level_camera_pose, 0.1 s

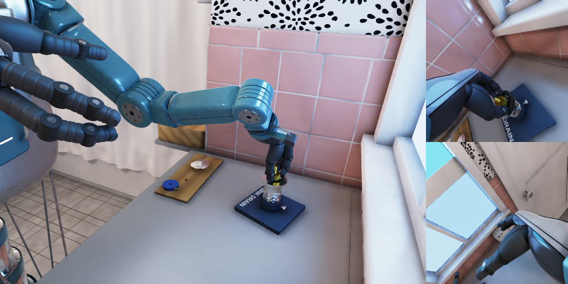R -109 73 281, 84 33 43, 32 34 -88, 96, tips 15 -12 123, 21 106 124, 4 106 125. L 160 360 593, 1 100 -1, -63 0 -77, 26, tips 15 -26 124, 24 -67 125, 6 -66 125. Base. Camera 469, 1 43 90, 100 -3 0
R473518320584533543532534412096t500500500i500500500m500500500 L540590398501600499437500423026t500500500i500500500m500500500 B500500500

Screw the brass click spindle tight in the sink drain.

L540590398500600500466500406025t501499500i500499500m500501500
